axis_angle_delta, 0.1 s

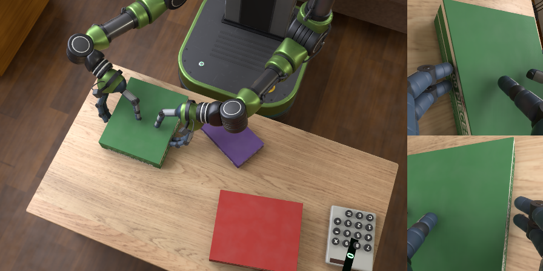R 532 -243 484, 51 40 -76, 22 -92 -33, 92, tips 0 -55 145, 12 54 146, -12 54 146. L 533 -92 483, 41 -56 -71, -28 -83 49, 54, tips 0 36 145, 12 -35 146, -12 -35 146. Camera 952 213 1760, -33 -14 -93, -37 93 -1

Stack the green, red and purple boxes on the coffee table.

right position: -0.1 1.3 -0.1; rotation: 0.61 0.36 0.70 0.2; gripper: 9.2; thumb: 0.0 0.0 0.0; index: 0.0 0.0 0.0; middle: 0.0 0.0 0.0
left position: 0.0 -1.3 0.0; gripper: 5.5; thumb: 0.0 0.0 0.0; index: 0.0 -0.1 0.0; middle: 0.0 -0.1 0.0
